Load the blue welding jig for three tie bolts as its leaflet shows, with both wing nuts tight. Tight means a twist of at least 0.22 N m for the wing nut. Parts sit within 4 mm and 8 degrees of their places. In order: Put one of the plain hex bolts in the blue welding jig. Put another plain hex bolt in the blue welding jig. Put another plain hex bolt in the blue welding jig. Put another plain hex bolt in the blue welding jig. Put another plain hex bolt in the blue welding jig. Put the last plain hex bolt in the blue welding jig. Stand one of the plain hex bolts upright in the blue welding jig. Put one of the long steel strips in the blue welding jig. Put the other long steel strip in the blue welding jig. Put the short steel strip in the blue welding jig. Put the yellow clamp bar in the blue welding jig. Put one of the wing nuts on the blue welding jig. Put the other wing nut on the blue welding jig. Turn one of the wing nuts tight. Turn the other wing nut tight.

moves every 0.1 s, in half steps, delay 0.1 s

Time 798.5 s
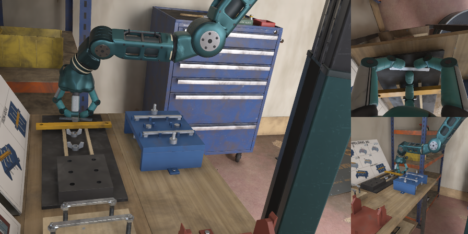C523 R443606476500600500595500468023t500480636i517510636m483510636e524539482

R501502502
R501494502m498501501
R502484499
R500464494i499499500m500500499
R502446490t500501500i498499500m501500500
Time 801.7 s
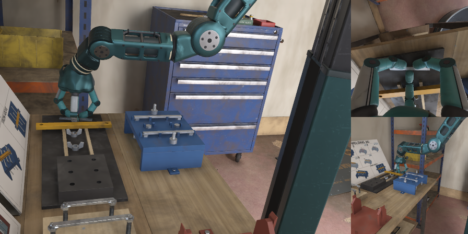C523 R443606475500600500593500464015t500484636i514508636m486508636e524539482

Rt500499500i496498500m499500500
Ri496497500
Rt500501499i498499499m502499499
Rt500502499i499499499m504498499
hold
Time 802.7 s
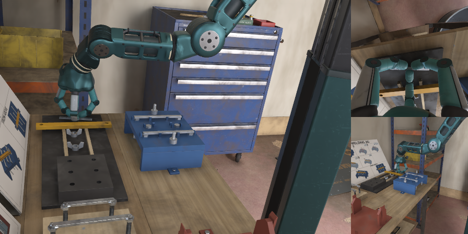C523 R443605476500600500593500464011t500486636i511506636m487508637e524539482

R502470499
R500470500
R500474500t500501500
R500484500
hold
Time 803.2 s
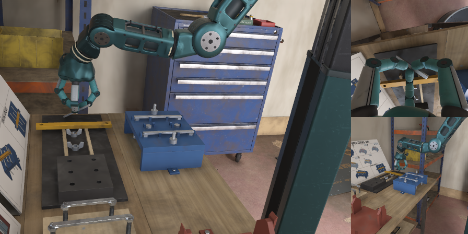C523 R443598475500600500593500464010t500487635i511507636m488507637e524539482

hold
hold
hold
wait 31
R500510500500488500500
R500522500500478500500
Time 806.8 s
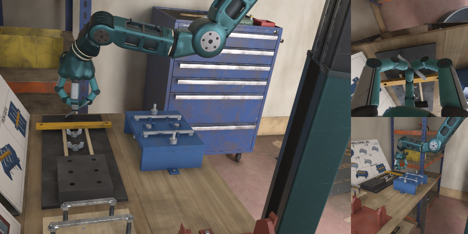C523 R443597475500600500594500465009t500488636i511507636m488507637e524539482

R501530502500470500500
R500532503500468500500
R500526500500478500500
R500516500
R500512500498498501500
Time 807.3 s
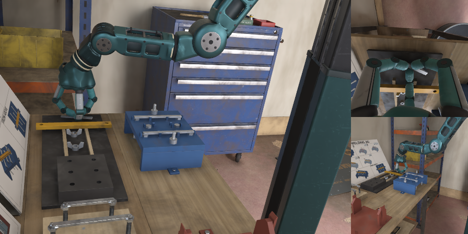C523 R443605476500600500599500487009t500488635i512507636m488507637e525540484

R500512500
Rt500497501i500500499m500500499
Rt500493502i504502500m496502500
Rt500490503i507504500m494503500
Rm494503500
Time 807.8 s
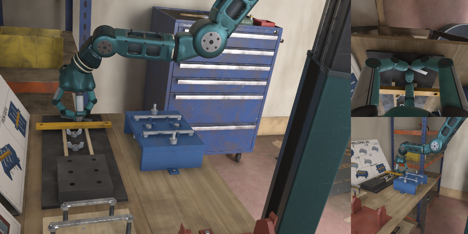C523 R443606476499600500599501487013t500487633i513508636m486508636e525540484

Rt500491504
Rt500492504
Rt500492504
Rt500493504
R501498502502506499500t500494505
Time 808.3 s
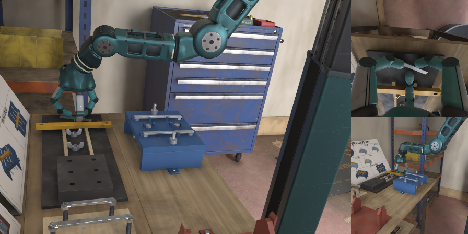C523 R443606476499600500599501487026t500479634i518511636m482511636e526540484

R502484499500514497500
R500466494500522497500t500497504
R499450490500528500500t500502500
R501444483500532500500t500504498
R503448476500532500500t500504497
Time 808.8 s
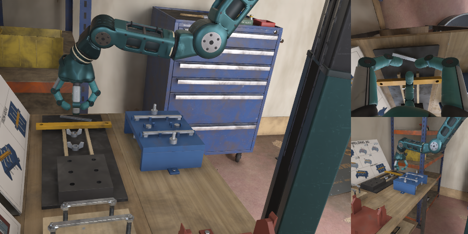C523 R443598474500600500595500470028t500475639i518511636m482511636e525540482

R502460477502526499500
R501474486502518499500
R499488493t500501500
R500496497
hold
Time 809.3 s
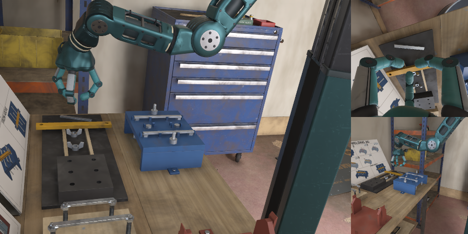C523 R443590470500600500589501454026t500478637i518511636m482511636e523538479

hold
R499512508500502500500
R499524517499506498500t500502499i497498499m503498499
R498536525499510498500t500500499i499500500m500500501
R498544531500512500500t500502499i498499499m502499499
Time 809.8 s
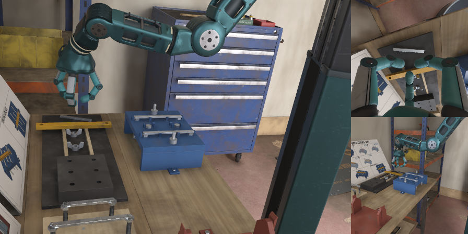C523 R443593472500600500587500451023t500480636i517510636m483510636e523538479

R500548524500510500500t500500501i501500500m499500500
R501544513t500500501
R500534503
R500526500
R500520500
